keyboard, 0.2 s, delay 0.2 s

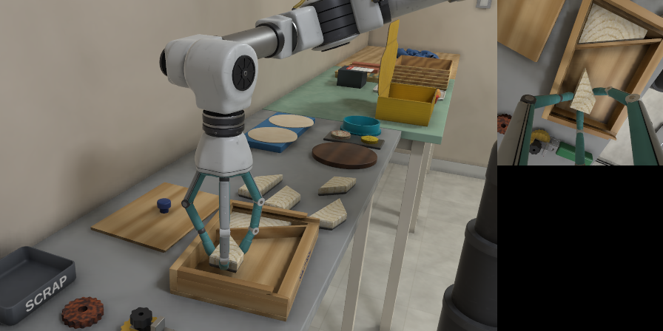R -23 416 655, 2 100 -1, 90 -2 -43, 41, tips 0 -21 198, 31 17 201, -22 12 199. Base. Camera 463, 2 37 93, 100 -4 0

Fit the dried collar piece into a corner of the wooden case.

> f3 x15
